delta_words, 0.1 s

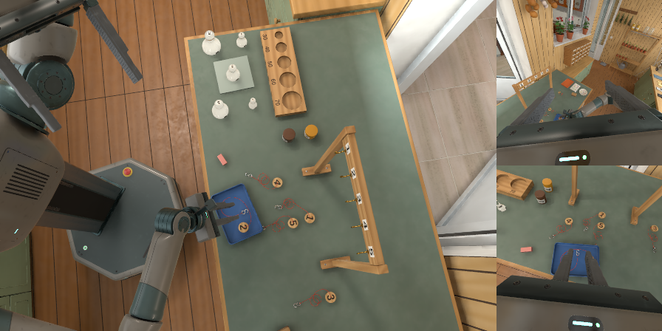R -52 1185 116, 54 82 19, 33 0 -94, 30. L -224 526 218, 52 45 -73, -68 -31 -67, 128. Camera 2104, 0 98 22, 100 0 0

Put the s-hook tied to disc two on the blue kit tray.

done
